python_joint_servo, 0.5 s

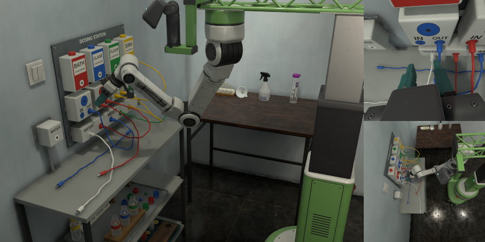R joints 36 28 -59 126 12 -99 25, 870 53 279, 65 12 -75, 18 -98 0, 35. Torso joints 534. Base. Camera -60 1290 842, 37 -84 -40, -92 -39 -2
arm.servo_j([0.636, 0.492, -1.035, 2.197, 0.214, -1.727, 0.430])
arm.gripper.move(0.035)
torso.move(0.534)
base.move(0.000, 0.000, 0.000)

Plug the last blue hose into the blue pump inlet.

arm.servo_j([0.544, 0.465, -1.139, 2.081, 0.284, -1.525, 0.308])
torso.move(0.533)
